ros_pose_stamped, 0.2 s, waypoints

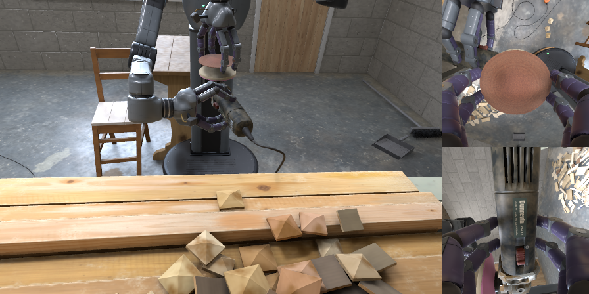R 639 3 970, -26 96 -11, 1 -11 -99, 58, tips 22 -36 175, 22 42 175, -22 42 175, -22 -36 175. L 519 -23 1078, 0 1 -100, -88 -48 0, 113, tips 22 67 176, 22 -66 176, -22 -65 176, -22 65 176. Camera 1504 -103 1420, -82 9 -57, 8 100 4
right_pose: {position: {x: 0.6392, y: 0.0030, z: 0.9702}, orientation: {x: -0.738, y: -0.093, z: 0.094, w: 0.662}}
right_gripper: {position: 0.0584}
right_thumb: {thumb_x: 0.0220, thumb_y: -0.0361, thumb_z: 0.1746}
right_index: {index_x: 0.0221, index_y: 0.0415, index_z: 0.1752}
right_middle: {middle_x: -0.0221, middle_y: 0.0423, middle_z: 0.1754}
right_ring: {ring_x: -0.0221, ring_y: -0.0362, ring_z: 0.1750}
left_pose: {position: {x: 0.5186, y: -0.0227, z: 1.0783}, orientation: {x: -0.859, y: 0.511, z: 0.003, w: 0.004}}
left_gripper: {position: 0.1134}
left_thumb: {thumb_x: 0.0224, thumb_y: 0.0666, thumb_z: 0.1760}
left_index: {index_x: 0.0221, index_y: -0.0659, index_z: 0.1760}
left_middle: {middle_x: -0.0221, middle_y: -0.0653, middle_z: 0.1758}
left_ring: {ring_x: -0.0221, ring_y: 0.0649, ring_z: 0.1759}

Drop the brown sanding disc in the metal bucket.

right_pose: {position: {x: 0.6381, y: 0.0028, z: 0.9742}, orientation: {x: -0.737, y: -0.092, z: 0.096, w: 0.663}}
right_gripper: {position: 0.0433}
right_thumb: {thumb_x: 0.0221, thumb_y: -0.0138, thumb_z: 0.1671}
right_index: {index_x: 0.0221, index_y: 0.0014, index_z: 0.1622}
right_middle: {middle_x: -0.0221, middle_y: 0.0009, middle_z: 0.1622}
right_ring: {ring_x: -0.0221, ring_y: -0.0011, ring_z: 0.1624}
left_pose: {position: {x: 0.5145, y: -0.0005, z: 1.0796}, orientation: {x: -0.853, y: 0.522, z: 0.006, w: 0.011}}
left_gripper: {position: 0.0984}
left_thumb: {thumb_x: 0.0224, thumb_y: 0.0659, thumb_z: 0.1769}
left_index: {index_x: 0.0221, index_y: -0.0623, index_z: 0.1769}
left_middle: {middle_x: -0.0221, middle_y: -0.0606, middle_z: 0.1766}
left_ring: {ring_x: -0.0221, ring_y: 0.0593, ring_z: 0.1765}
